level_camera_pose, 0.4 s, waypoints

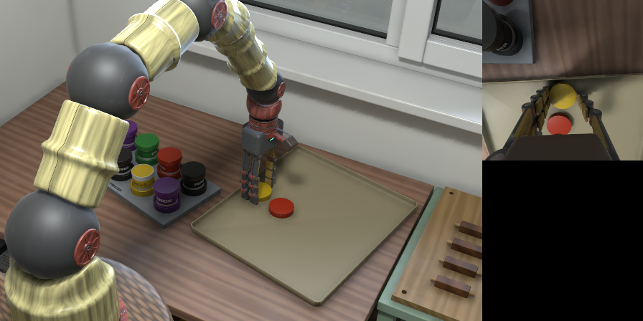R 68 1092 1337, 0 100 -1, 65 1 76, 57. Base. Camera 1117, 1 60 80, 100 -2 0
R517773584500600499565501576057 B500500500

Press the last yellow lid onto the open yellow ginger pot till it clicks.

R516767584500600498566501575048
